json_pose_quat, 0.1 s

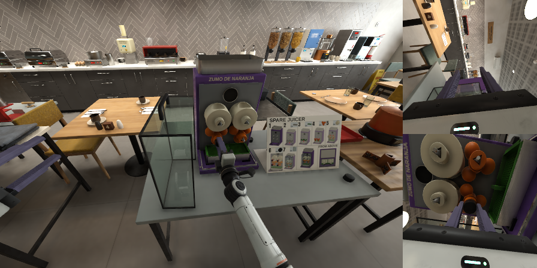R 690 -45 182, 98 18 0, 0 -1 -100, 39. L 431 484 343, 99 -11 2, -1 2 100, 61. Base. Head 4 36. Camera 156 6 623, 81 5 -59, 7 -100 0
{"right": {"position": [0.690, -0.045, 0.182], "rotation": [0.541, -0.545, 0.449, -0.457], "gripper": 0.039}, "left": {"position": [0.431, 0.484, 0.343], "rotation": [0.535, 0.519, 0.472, 0.471], "gripper": 0.061}, "base": [0.000, 0.000, 0.000], "head": [0.067, 0.629]}

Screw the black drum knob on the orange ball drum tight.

{"right": {"position": [0.690, -0.047, 0.178], "rotation": [0.592, -0.482, 0.519, -0.384], "gripper": 0.030}, "left": {"position": [0.432, 0.483, 0.343]}}
